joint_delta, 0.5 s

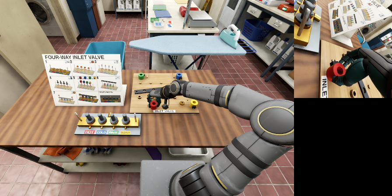R joints 66 35 81 121 -15 23 -34, 454 125 929, 3 4 -100, 63 78 5, 35, tips 13 15 105, 21 62 105, 5 63 105. Torso joints 512. Base. Camera 17 159 1481, 65 1 -76, 1 -100 0

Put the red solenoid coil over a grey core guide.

R321637583318481799308486t500506499i499498499m500496499 B500500500
